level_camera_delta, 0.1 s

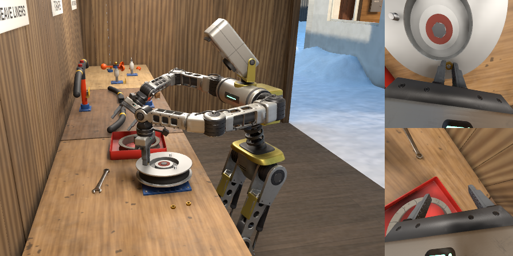R -350 584 1724, -60 71 -37, -80 -54 27, 90. L -191 647 1404, 0 100 0, -26 0 -96, 16. Base. Camera 753, 0 33 94, 100 0 0

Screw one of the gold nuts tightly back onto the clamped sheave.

R500500500 L501500500500552500492 B500500500
